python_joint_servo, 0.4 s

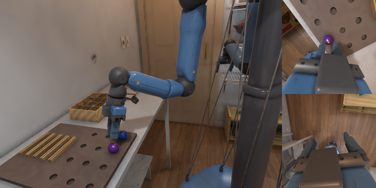R joints 33 -4 117 0 -93 0, 412 -432 81, 29 -19 -94, -54 -84 0, 94. L joints 91 2 115 0 -101 0, 73 624 99, -1 28 -96, 100 2 0, 26. Torso joints 781. Base. Camera -489 751 477, 84 -40 -37, -46 -88 -9
right.servo_j([0.578, -0.066, 2.037, 0.002, -1.621, -0.006])
right.gripper.move(0.094)
left.servo_j([1.588, 0.028, 2.012, -0.004, -1.761, 0.000])
left.gripper.move(0.026)
torso.move(0.781)
base.move(0.000, 0.000, 0.000)

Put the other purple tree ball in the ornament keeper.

left.servo_j([1.590, 0.017, 1.952, -0.004, -1.690, -0.002])
